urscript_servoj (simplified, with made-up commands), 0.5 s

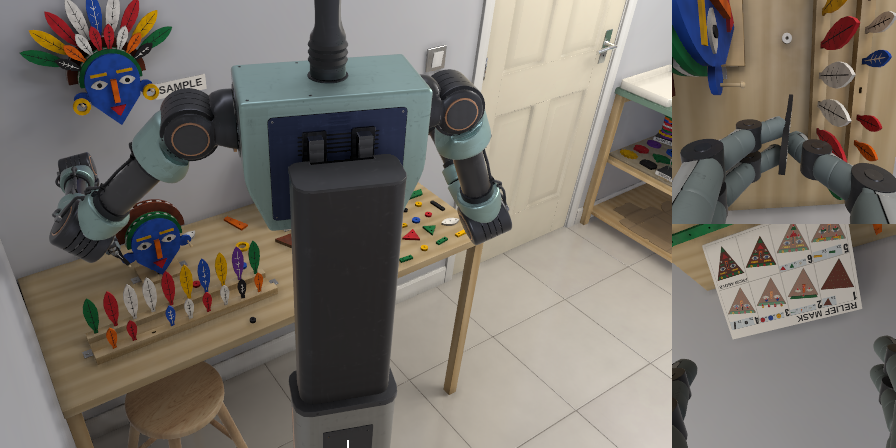R joints -1 23 135 25 -78 -76, 527 -238 1225, 77 19 -60, -15 98 12, 126, tips 0 -75 146, 12 74 147, -12 74 147. L joints 3 45 82 53 -90 12, 415 482 983, -4 -15 -99, -95 -30 8, 0, tips 0 9 145, 12 -6 146, -12 -6 146. Torso joints 930. Base. Camera -938 203 1979, 79 -18 -58, -21 -98 1
right: servoj([-0.0088, 0.3945, 2.3550, 0.4288, -1.3533, -1.3283])
right: rq_move(0)
right: set_thumb([0.000, -0.075, 0.146])
right: set_index([0.012, 0.074, 0.147])
right: set_middle([-0.012, 0.074, 0.147])
left: servoj([0.0477, 0.7831, 1.4282, 0.9271, -1.5669, 0.2082])
left: rq_move(255)
left: set_thumb([0.000, 0.009, 0.145])
left: set_index([0.012, -0.006, 0.146])
left: set_middle([-0.012, -0.006, 0.146])
set_torso([0.930])
set_base([0.000, 0.000, 0.0000])

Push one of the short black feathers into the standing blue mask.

left: servoj([0.2425, 0.8014, 0.9760, 1.2975, -1.4191, -0.1515])
left: set_thumb([0.000, -0.010, 0.135])
left: set_index([0.012, 0.009, 0.139])
left: set_middle([-0.012, 0.009, 0.139])
set_base([0.000, 0.000, -0.0005])
